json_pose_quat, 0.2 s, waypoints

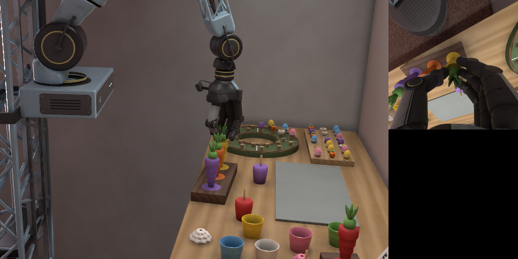R 533 87 143, 0 1 -100, 61 79 0, 21, tips 0 -21 175, 30 15 176, 0 22 178, -30 15 176. Base. Camera 415 -1494 636, 2 96 -29, 100 -1 3
{"arm": {"position": [0.533, 0.087, 0.143], "rotation": [0.001, -0.325, -0.946, -0.003], "gripper": 0.021, "thumb": [0.000, -0.021, 0.175], "index": [0.030, 0.015, 0.176], "middle": [0.000, 0.022, 0.178], "ring": [-0.030, 0.015, 0.176]}, "base": [0.000, 0.000, 0.000]}

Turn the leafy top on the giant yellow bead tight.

{"arm": {"position": [0.534, 0.087, 0.143], "rotation": [0.002, -0.548, -0.837, 0.000], "gripper": 0.006, "thumb": [0.000, -0.013, 0.172], "middle": [0.000, 0.012, 0.175], "ring": [-0.030, 0.016, 0.176]}}
